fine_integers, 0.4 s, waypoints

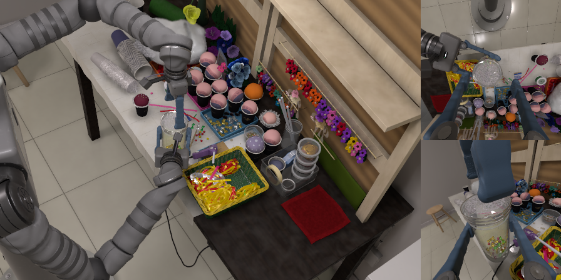R 547 38 946, 37 87 -31, 92 -39 0, 77. L 550 43 1049, 0 -1 -100, 9 100 -1, 102. Camera 182 -908 2234, 28 54 -79, 92 -38 7
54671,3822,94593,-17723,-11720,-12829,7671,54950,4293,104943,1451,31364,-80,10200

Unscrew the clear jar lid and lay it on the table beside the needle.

54659,3830,94609,-17729,-11723,-12843,6773,54521,3315,101421,1453,31370,-104,10200
